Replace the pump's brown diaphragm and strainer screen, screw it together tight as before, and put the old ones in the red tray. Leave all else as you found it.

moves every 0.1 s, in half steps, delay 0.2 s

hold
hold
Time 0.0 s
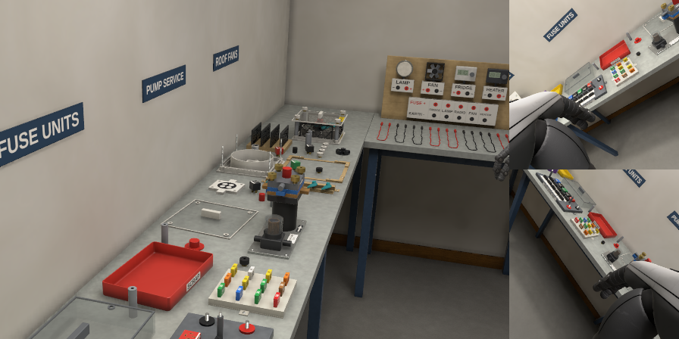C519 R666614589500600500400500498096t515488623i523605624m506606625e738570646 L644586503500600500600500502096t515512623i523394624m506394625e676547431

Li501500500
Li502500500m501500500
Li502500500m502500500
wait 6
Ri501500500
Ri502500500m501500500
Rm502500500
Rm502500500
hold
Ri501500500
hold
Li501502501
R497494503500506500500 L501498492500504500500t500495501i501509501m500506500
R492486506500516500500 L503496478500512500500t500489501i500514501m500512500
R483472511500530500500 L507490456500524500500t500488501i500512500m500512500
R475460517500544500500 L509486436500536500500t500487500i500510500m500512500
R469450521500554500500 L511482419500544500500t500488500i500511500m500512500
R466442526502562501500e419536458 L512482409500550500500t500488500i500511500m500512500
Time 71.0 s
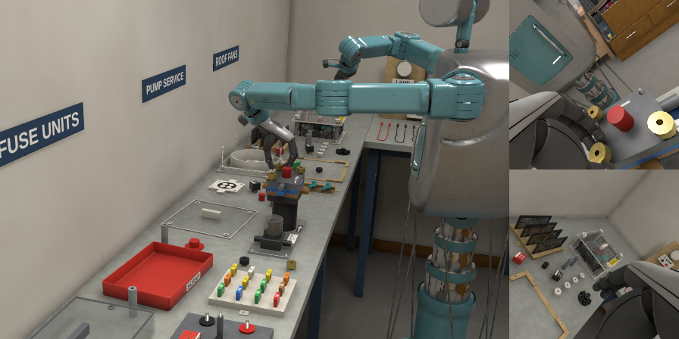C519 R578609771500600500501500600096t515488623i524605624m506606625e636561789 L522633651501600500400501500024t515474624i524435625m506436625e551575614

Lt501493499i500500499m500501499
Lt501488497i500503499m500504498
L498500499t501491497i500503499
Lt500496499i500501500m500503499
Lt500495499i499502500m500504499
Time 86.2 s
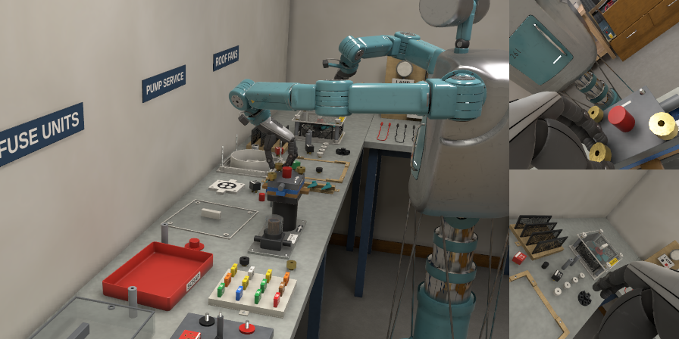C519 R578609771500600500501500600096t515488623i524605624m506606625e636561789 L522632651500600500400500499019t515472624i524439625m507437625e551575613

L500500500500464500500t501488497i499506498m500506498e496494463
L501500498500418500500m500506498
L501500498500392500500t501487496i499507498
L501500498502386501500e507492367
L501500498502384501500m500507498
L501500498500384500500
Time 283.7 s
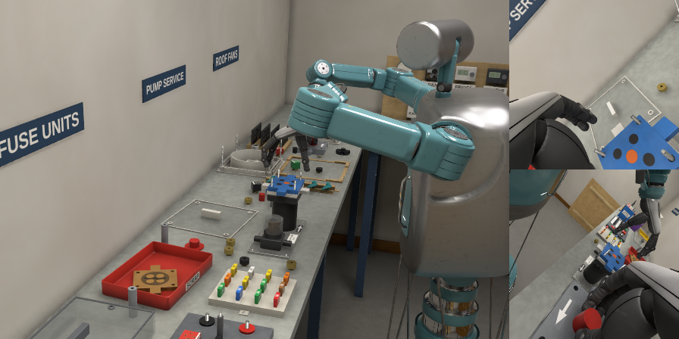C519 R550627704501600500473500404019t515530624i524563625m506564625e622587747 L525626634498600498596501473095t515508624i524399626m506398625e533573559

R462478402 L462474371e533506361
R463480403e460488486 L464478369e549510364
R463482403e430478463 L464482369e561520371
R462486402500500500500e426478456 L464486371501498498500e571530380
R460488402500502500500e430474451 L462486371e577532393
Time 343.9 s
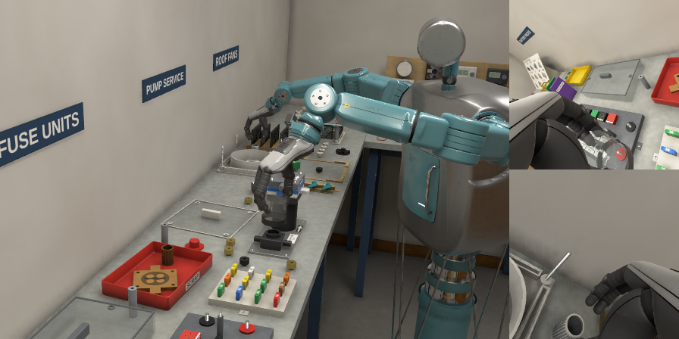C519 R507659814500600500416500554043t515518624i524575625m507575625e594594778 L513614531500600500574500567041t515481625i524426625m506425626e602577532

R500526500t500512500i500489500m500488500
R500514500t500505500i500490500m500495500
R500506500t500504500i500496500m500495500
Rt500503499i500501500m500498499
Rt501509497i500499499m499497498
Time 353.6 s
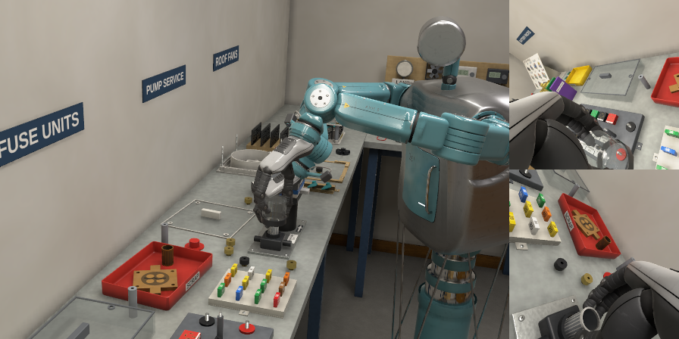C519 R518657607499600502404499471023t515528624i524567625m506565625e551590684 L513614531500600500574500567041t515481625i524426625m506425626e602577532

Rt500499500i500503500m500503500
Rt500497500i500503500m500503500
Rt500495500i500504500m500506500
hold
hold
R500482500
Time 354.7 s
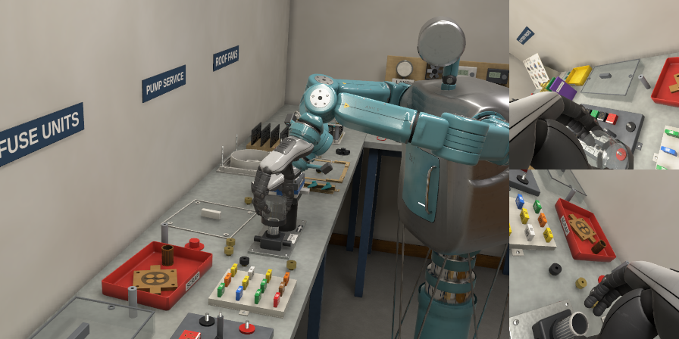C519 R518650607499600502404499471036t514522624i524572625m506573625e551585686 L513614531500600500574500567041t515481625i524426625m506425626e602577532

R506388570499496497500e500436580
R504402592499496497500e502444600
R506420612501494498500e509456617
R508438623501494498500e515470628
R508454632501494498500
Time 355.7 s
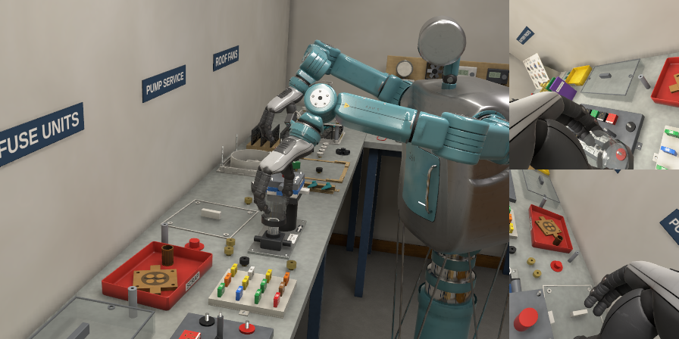C519 R521611655499600500407499463036t514521624i524572625m506573625e558567737 L513614531500600500574500567041t515481625i524426625m506425626e603577532

R507504640500494500500
R508508638501494498500
R507512627501494498500
R507514610501494498500
R506512582
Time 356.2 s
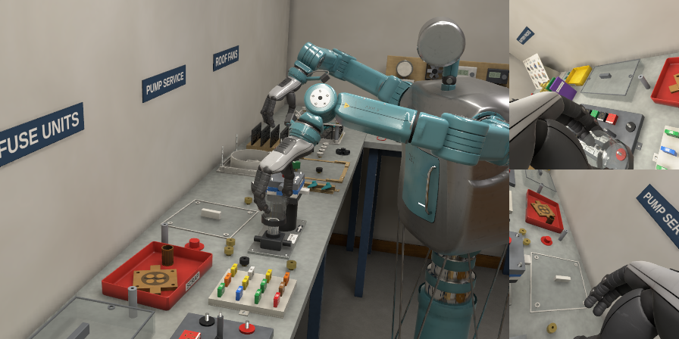C519 R523611692499600500410499457036t514521624i524572625m506573625e578578767 L513614531500600500574500567041t515481625i524426625m506425626e602577532

R502508556500498500500
R501504528
hold
hold
hold
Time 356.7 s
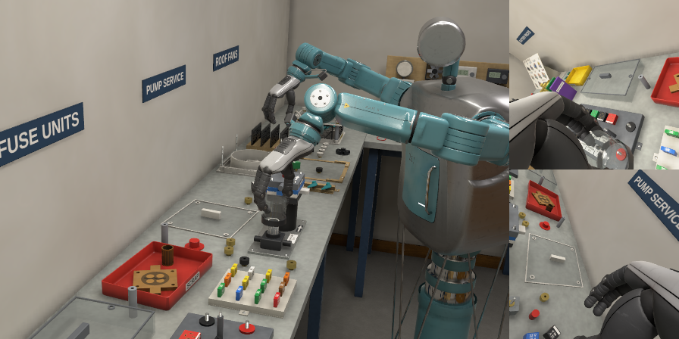C519 R524614712500600499411499454036t514521624i524572625m506573625e591586776 L513614531500600500574500567041t515481625i524426625m506425626e602577532

R500496500e500494500 L500494500e500504500
R500482500e498488499 L502480501e497510503
R502464501e499480497 L502464501e496508507
R502452501e495478496 L502450501499500502500e492502512
R502450501e494474494 L502450501e493492514
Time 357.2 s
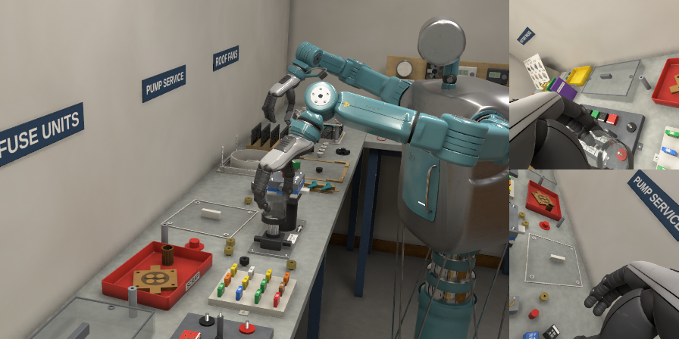C519 R524612712500600500411500455036t514521624i524572625m506573625e591585776 L513612531500600500574500567041t515481625i524426625m506425626e602578532

R500452500502500501500e496470494 L500452500e494484517
R500454500e498466495 L501456498e494478519
R500456500e499468496 L500456500e494476519
R498458499e498470495 L500458500e493478521
R498462499e496472492 L497462501e492480523
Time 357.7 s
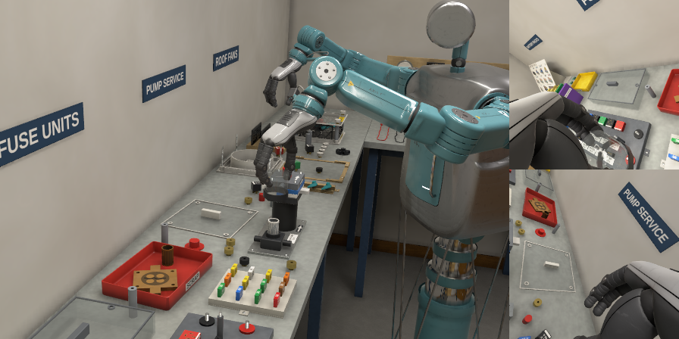C519 R524599712500600500411500455036t514521624i524572625m506573625e590577775 L514599531499600500574501567041t515481625i524426625m506425626e600575535

R498472499e498478495 L498474499e492486523
R498486499e496494494 L498490499501500498500e492502518
R497498501e495506496 Le492510512
hold
hold
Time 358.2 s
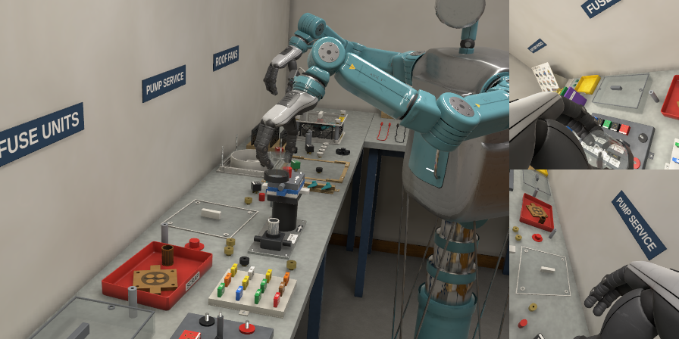C519 R524591712499600500411500455036t514521624i524572625m506573625e589571773 L514591531500600500574500567041t515481625i524426625m506425626e599571541

hold
hold
B500501498
B501502488
B501503474
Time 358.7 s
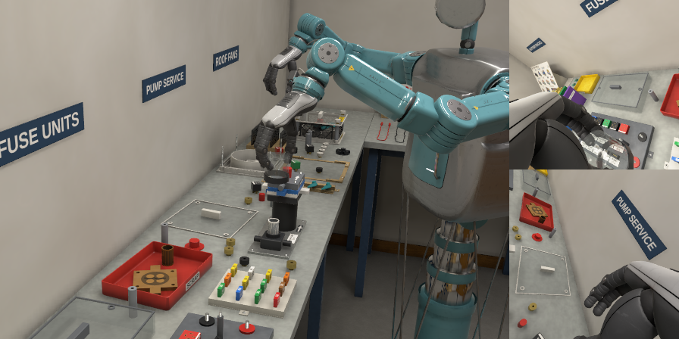C519 R524591712500600500411500455036t514521624i524572625m506573625e589573773 L513591531500600500574500567041t515481625i524426625m506425626e598572541

B502504459
B502505446
R500500500 B503506437
B503506432
B503507430
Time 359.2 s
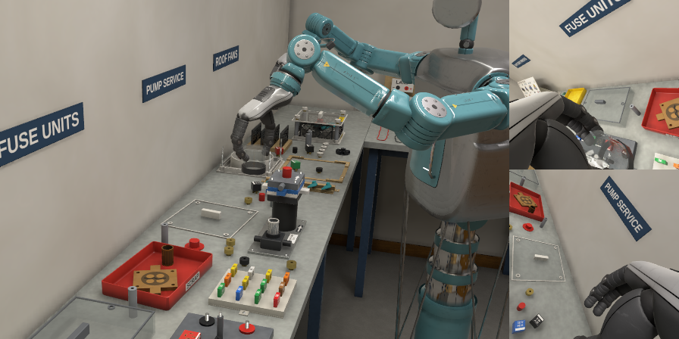C519 R531591725500600500406500466036t514521624i524572625m506573625e603572778 L499591547500600500582500558041t515481625i524426625m506425626e585572547

B503507432
B503506438
B502505447
B502504458
B501503472
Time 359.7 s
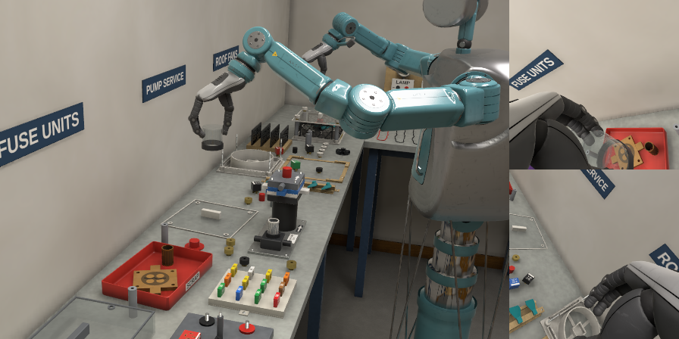C519 R552591751499600500400499491036t514521624i524572625m506573625e636572784 L476591587501600500594500535041t515481625i524426625m506425626e559572565

B501501487
hold
hold
hold
hold
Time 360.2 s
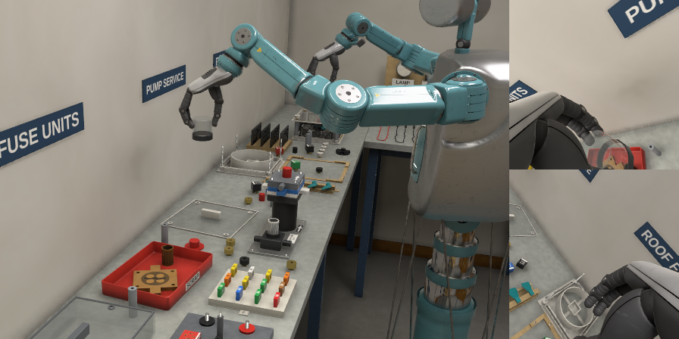C519 R562591759500600500400500500036t514521624i524572625m506573625e647572784 L471591603500600500597500526041t515481625i524426625m506425626e551572573

L518508502
L539520505500502500500
L562536504500504500500
L582550507500504500500
L599564508498506499500
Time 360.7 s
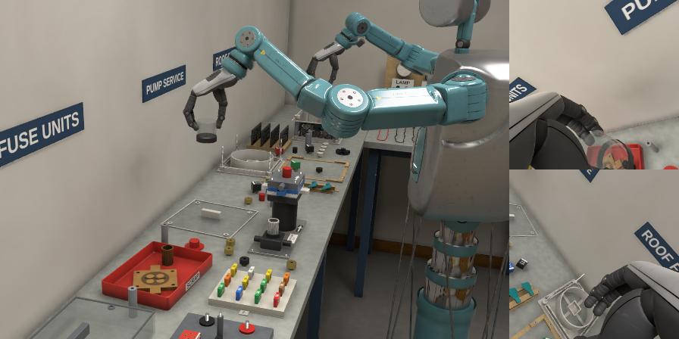C519 R561591759500600500400500500036t514521624i524572625m506573625e647572784 L475593603500600500597500526041t515481625i524426625m506425626e552575570

L604574510499506497500
L604584510499506497500e543544441
L600592509
L590602508501504498500
L578608508501504498500
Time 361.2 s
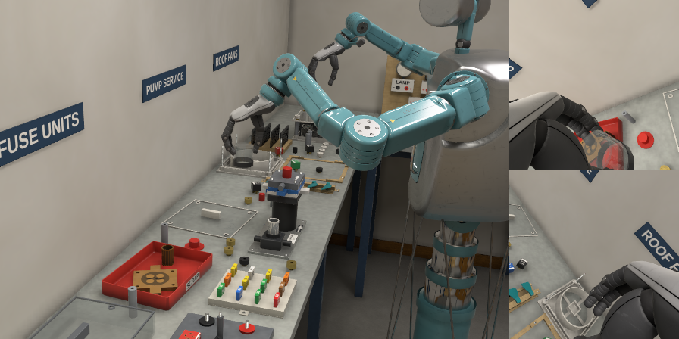C519 R561591759500600500400500500036t514521624i524572625m506573625e647573784 L499610606499600499598501521041t515481625i524426625m506425626e561588554

L559606507501504498500
L539596505
L518576502
L506552500
L500528500
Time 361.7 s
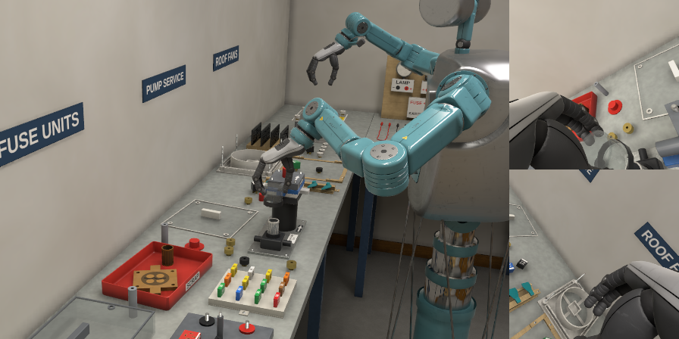C519 R561591759500600500400500500036t514521624i524572625m506573625e647573784 L517637607500600499598500518041t515481625i524426625m506425626e572599546

hold
hold
hold
hold
hold
L498502499498500499500
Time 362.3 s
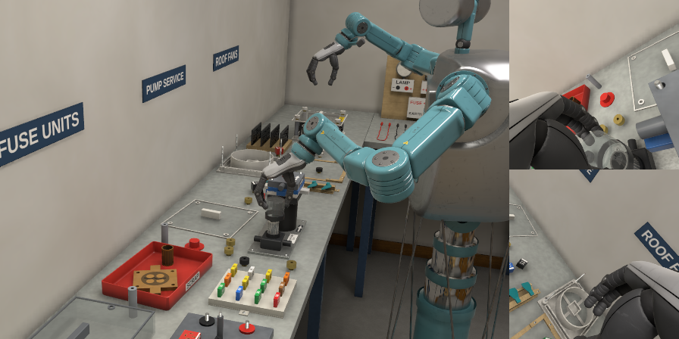C519 R561591759500600500400500500036t514521624i524572625m506573625e647573784 L518644607500600499598500518041t515481625i524426625m506425626e574602546

L498508499
L498510499
L500512500e500496500
L500510500
L500510500
L500512500
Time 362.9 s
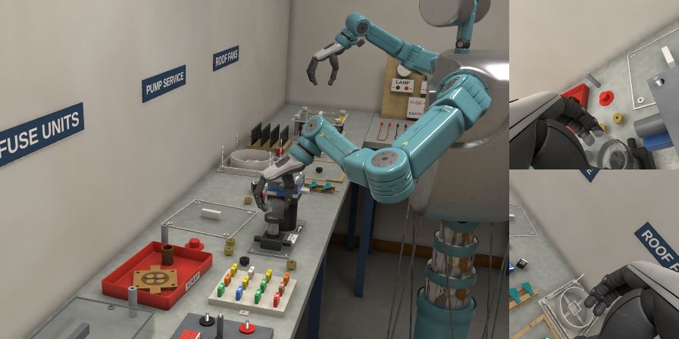C519 R561591759500600500400500500036t514521624i524572625m506573625e647572784 L518646607501600498598500518041t515481625i524426625m506425626e574602546

L500512500
L500510500
L500510500
L499512502
L501512503
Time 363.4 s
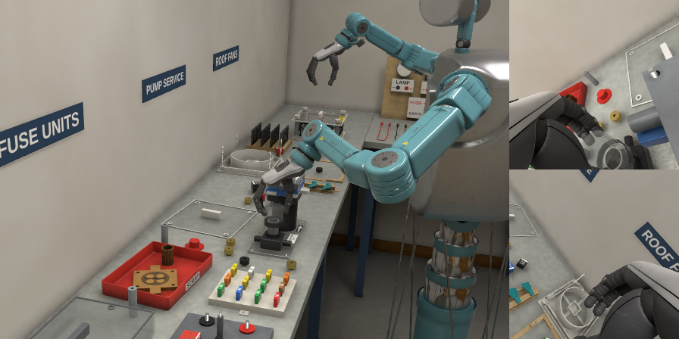C519 R561591759500600500400500500036t514521624i524572625m506573625e647572784 L518649607501600498598500518041t515481625i524426625m506425626e574602546

L502510501
L501510498
L500512500
L500512500
L500510500
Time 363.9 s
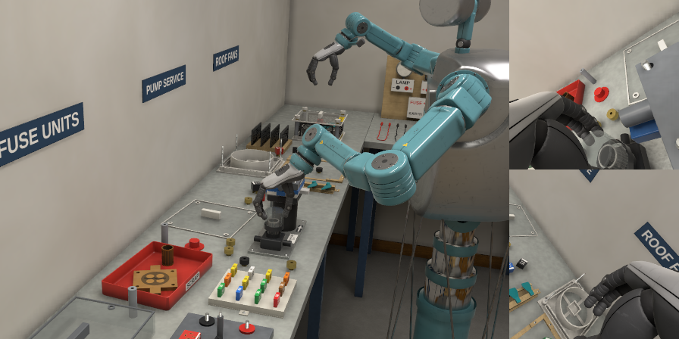C519 R561591759500600500400500500036t514521624i524572625m506573625e647572784 L518652607501600498598500518041t515481625i524426625m506425626e575604546

L500510500
L500510500
L500510500
L500506500
hold
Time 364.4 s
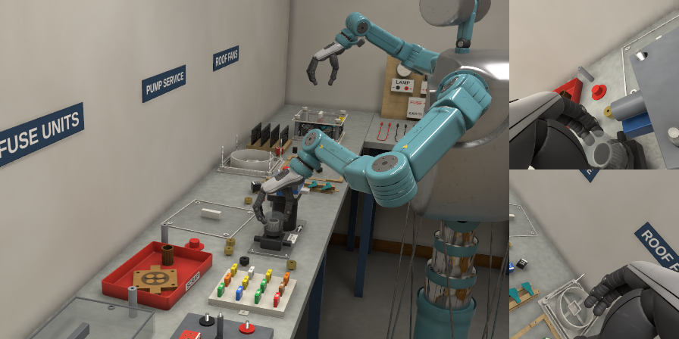C519 R561591759500600500400500500036t514521624i524572625m506573625e647572784 L518655607501600498598500518041t515481625i524426625m506425626e575605547

hold
L500502500500516500500
L500502500500536500500
L500502500501566498500
L502502501501592498500
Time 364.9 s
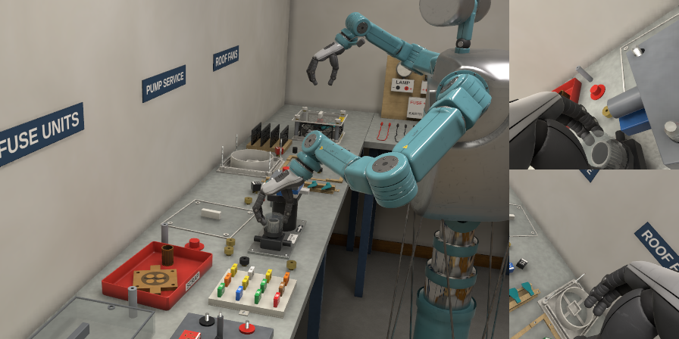C519 R561591759500600500400500500036t514521624i524572625m506573625e647572784 L518655607500600498599500514041t515481625i524426625m506425626e576604546

L503502499501598498500
L503504499501592498500e502452475
L503504499501586496500
L501502498501582496500
L501502498499580497500
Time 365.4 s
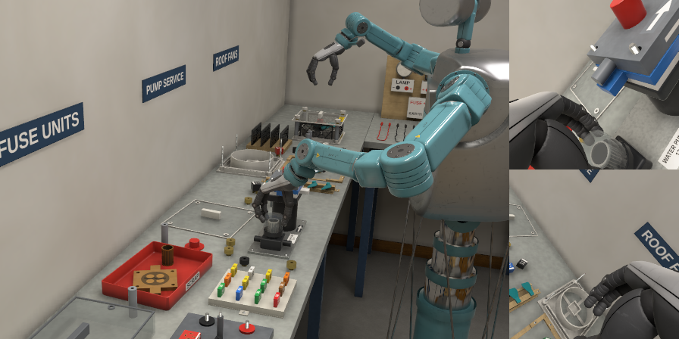C519 R561591759500600500400500500036t514521624i524572625m506573625e647572784 L518655607500600498582499443041t515481625i524426625m506425626e579594536

L501502498499584497500
L501502498501588498500
L501502498501594498500t500482496i498511497m501509497
L501502498499602497500
L501502498499608497500
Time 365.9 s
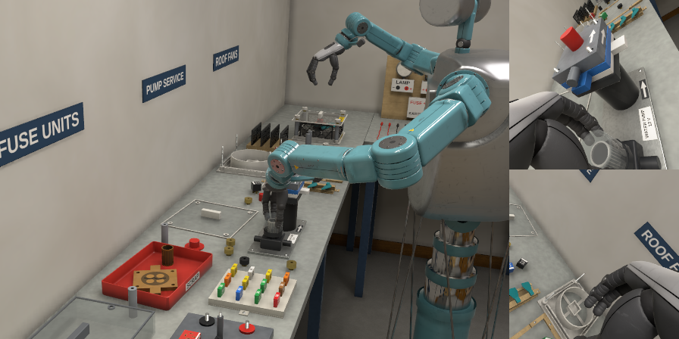C519 R561591759500600500400500500036t514521624i524572625m506573625e647572784 L518655607500600498521498402041t516481625i524426625m506425626e574593540

L501502498499610497500
L501502498499610497500e441488598
L501502498499608497500
L499500497498608499500
L500500500501608498500
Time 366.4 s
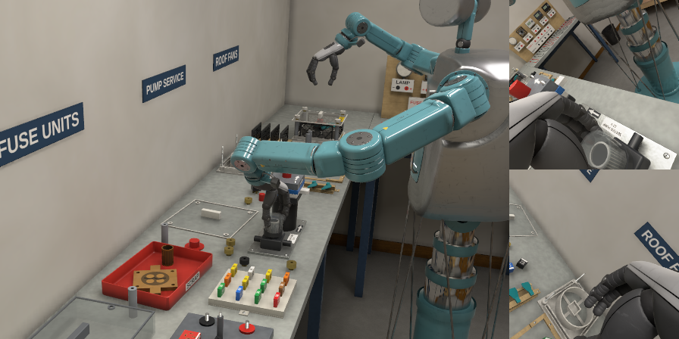C519 R561591759500600500400500500036t514521624i524572625m506573625e647572784 L518656607500600499432499426041t514482624i523426625m507425625e560595562

L498502499501608498500
L498500499499608497500e485480556
L500500500498592499500t501490498i500505499m500505499e487474532
L500500500499558497500t500499500i500501500m500501500
L500500500501528498500t500501500i500499500m500499500
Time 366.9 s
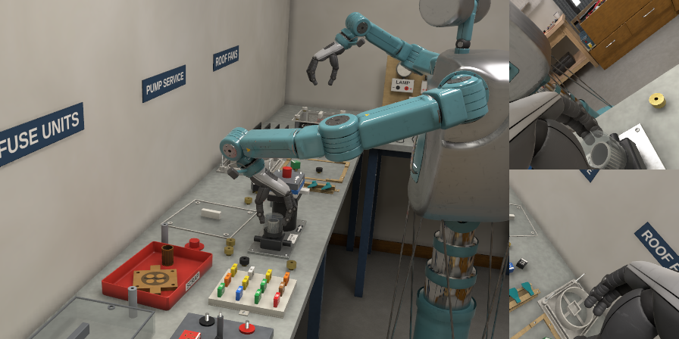C519 R561591759500600500400500500036t514521624i524572625m506573625e647573784 L518656607500600498401500515041t514482624i523426625m507425625e552591583

Lt500501500i500498500m500498500
Lt500501500i500498500m500498500
Lt500502500i500498500m500497500
Lt500503500i500498500
hold
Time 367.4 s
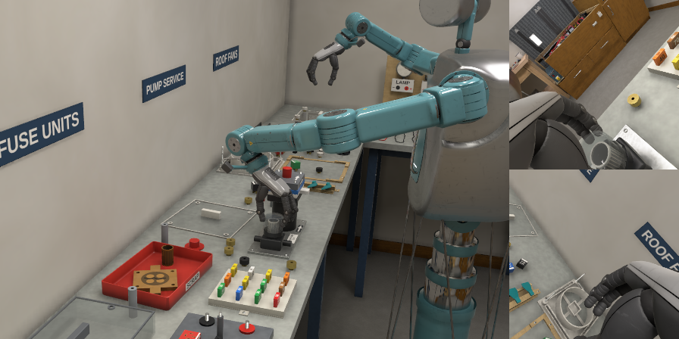C519 R561591759500600500400500500036t514521624i524572625m506573625e647572784 L517656607500600498409501542046t514484624i524424625m507423625e551589585

Lm500499500
L500500500500480500500i500498500
L500500500499436502500t501500500
L501502498499402502500
L501502498501390503500i500499501
L501500498501388503500e520506418
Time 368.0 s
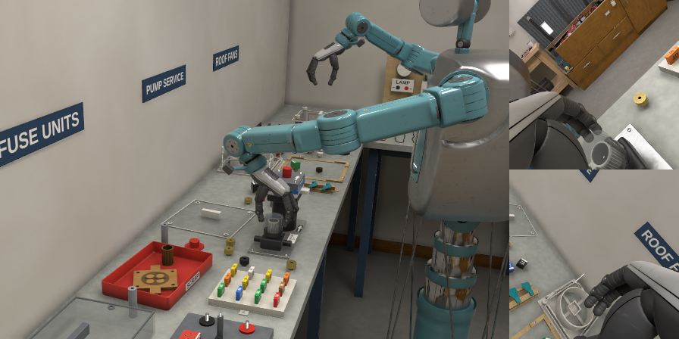C519 R561591759500600500400500500036t514521624i524572625m506573625e647572784 L517656607500600498403501523051t515487624i524421625m507421625e552590584

L500500500499388502500
L500500500499388502500
L500500500501388503500
L503498499501388503500e558494391
L502498501501388503500
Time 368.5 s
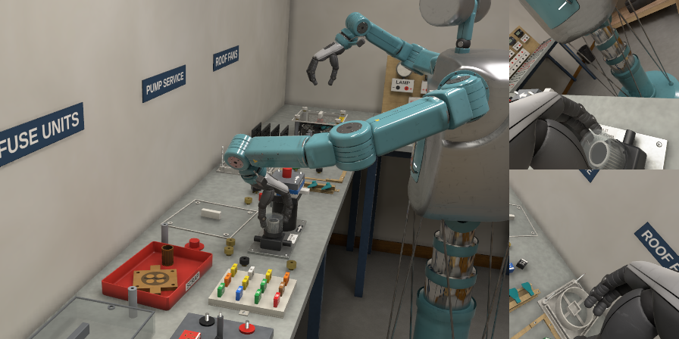C519 R561591759500600500400500500036t514521624i524572625m506573625e647572784 L517656607500600497429498430051t515487624i524420626m507420625e558593564

L502500501501392503500
L502500501501404504500
L504500501501414504500
L503500503501420503500
L503500503502424501500
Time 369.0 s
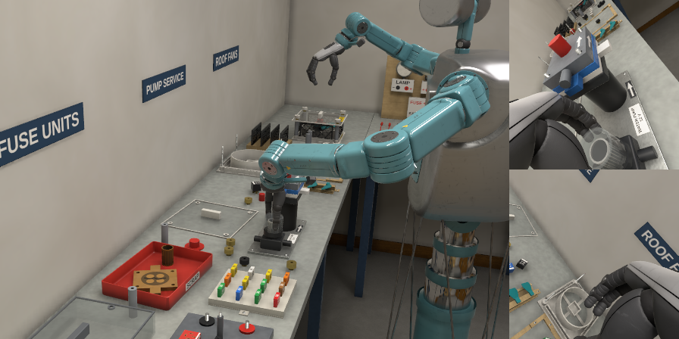C519 R561591759500600500400500500036t514521624i524572625m506573625e647573784 L517656606500600497518497402052t515487624i524420626m507420625e572590541

L503500503502424501500e522514486
L501500503501418503500e522542499
L499500502499408502500e517562512
L496500499499400502500
L496500499501392504500
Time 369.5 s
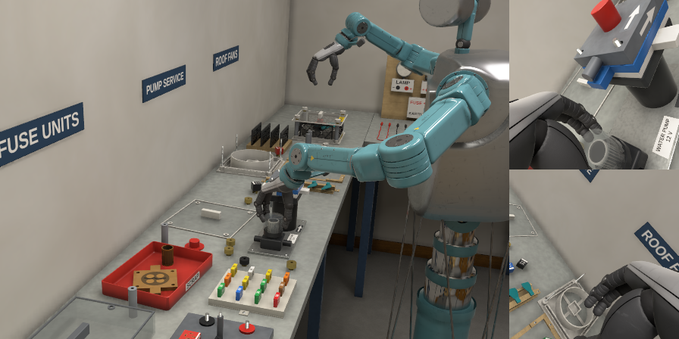C519 R561591759500600500400500500036t514521624i524572625m506573625e647572784 L518656607501600497578498438052t515487624i524420626m507420625e579592536

L497498501499404504500t500495500i500505500
L497498501499438504500
L500500500497472501500t500495500i500505500
L501502498498490499500t500496500i500505500
Lt500497500i500503500m499502500
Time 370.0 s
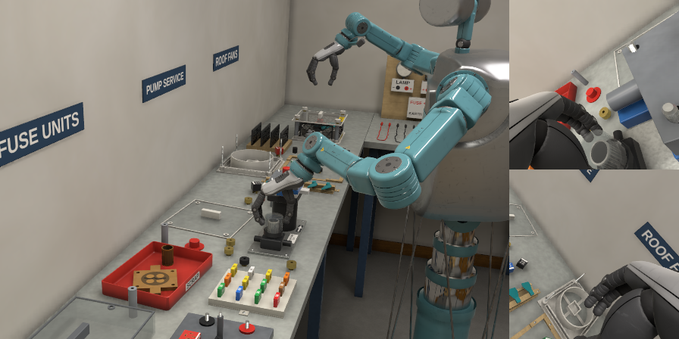C519 R561591759500600500400500500036t514521624i524572625m506573625e647572784 L518656607500600499599500513047t515484624i524423626m507420625e576605546

Lt501491499i499506499m499505499
Lt501484497i499509498m500508498
Lt502483496i498510497m500507498
Lt502481496i498513498m500508499
hold
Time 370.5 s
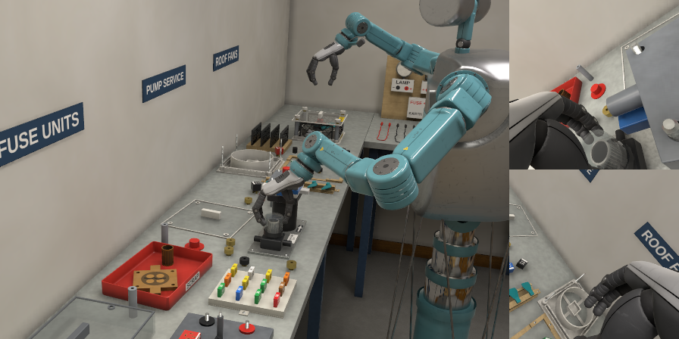C519 R561591759500600500400500500036t514521624i524572625m506573625e647572784 L518656607500600498598500518041t515481624i524425626m506424625e576606547

hold
Lm500507498
Lt501487498i499510498m500504499
Li499509498
hold
L500502500500506500500t502484497i498510498m500505499
L500502500501542498500t502482496i498512498m500506498
L501502498501584498500t501484497i498510498m500505499
L501504498501606496500t501482496i499511498m500506499
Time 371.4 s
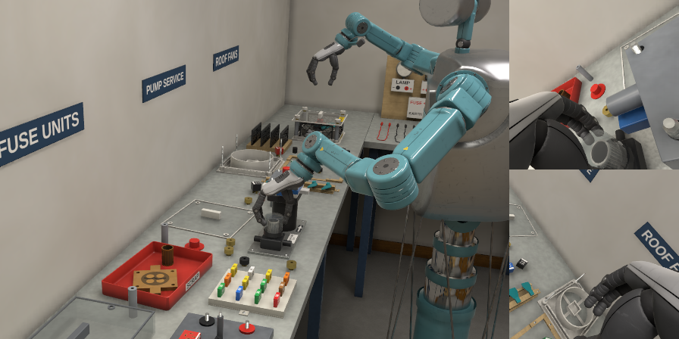C519 R561591759500600500400500500036t514521624i524572625m506573625e647572784 L518656607500600498599500516041t515481624i524425626m506425625e576606547

L503504499501608496500t501481496i499512498e507436460
L502502501501598498500e491436478
L501502498503584499500m500507498e484450492
L501502498501576498500
L501502498501576498500
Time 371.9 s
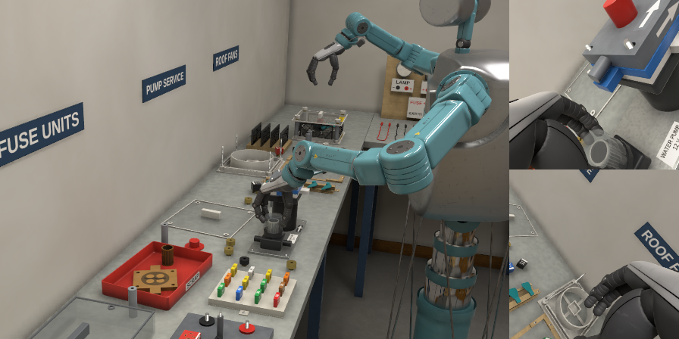C519 R561591759500600500400500500036t514521624i524572625m506573625e647572784 L518656607500600497578498437040t516480624i524425626m506425625e579592536

L501502498501580498500
L501502498501584498500
L500502500499594497500
L500502500499606497500
L500502500499614497500
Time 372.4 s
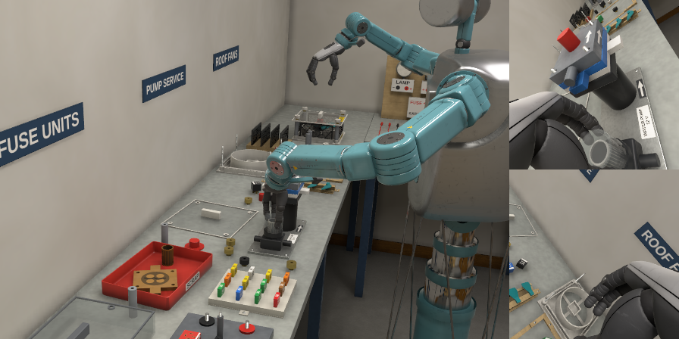C519 R561591759500600500400500500036t514521624i524572625m506573625e647573784 L518656607500600498518498402040t516480624i525425626m506425625e573591540

L500502500499614497500e435502603
L500502500499614497500
L500502500499614497500e452484610
L500502500498614499500
L500502500498614499500
